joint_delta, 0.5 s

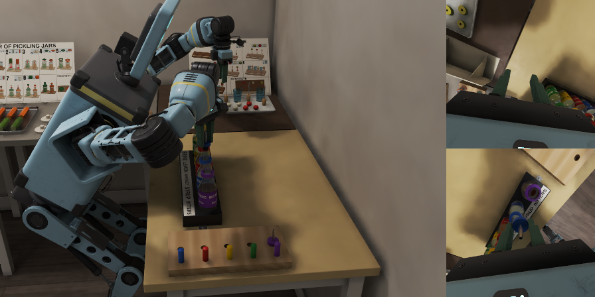R joints 152 46 -86 118 -61 102 -67, 404 -192 239, -1 -1 -100, -62 -79 1, 31. L joints 148 62 -82 105 111 -114 69, 450 340 260, 0 -1 -100, 34 -94 1, 42. Torso joints 296. Base. Camera 466 -1449 861, -1 89 -46, 100 1 1

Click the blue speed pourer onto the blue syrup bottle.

R491467502498496483527469 L500500500500500500499500 B500500500
